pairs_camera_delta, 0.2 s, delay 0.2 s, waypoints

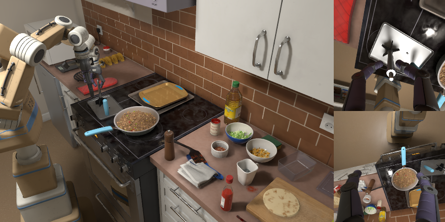R -352 -108 1296, 3 83 56, -41 -50 77, 126, tips 0 -74 146, 0 74 147. L -445 -167 1861, 3 83 56, 88 24 -40, 28, tips 0 23 146, 0 -22 147. Base. Camera 1946, -3 -83 -56

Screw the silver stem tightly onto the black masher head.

R: position x=+0 y=+1 z=-1 rotation rx=+0.1 ry=+0.0 rz=+0.0 | L: position x=+0 y=+0 z=+0 rotation rx=-1.6 ry=-45.1 rz=-30.2 grip=-1 thumb thumb_x=+0 thumb_y=+0 thumb_z=-1 index index_x=+0 index_y=+0 index_z=+0 | base forward=+0 left=+1 turn_left=+0.0
